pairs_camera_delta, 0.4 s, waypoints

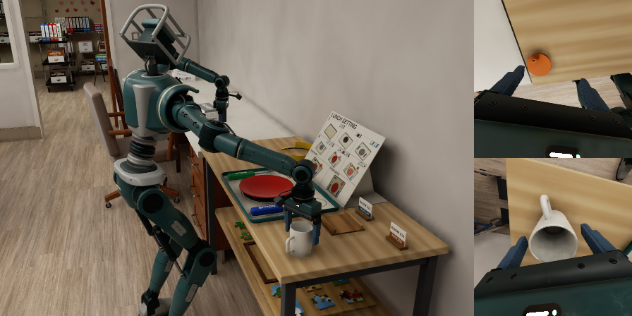R 200 235 1352, 2 94 35, -64 -25 72, 100. L -73 -182 2246, 0 94 35, -13 34 -93, 102. Base. Camera 1562, -1 -94 -35

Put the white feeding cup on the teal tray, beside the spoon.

R: position x=+0 y=+1 z=+1 rotation rx=+0.1 ry=+0.0 rz=-0.1 grip=-5 | L: position x=+0 y=+0 z=+0 | base forward=+0 left=+0 turn_left=+0.0
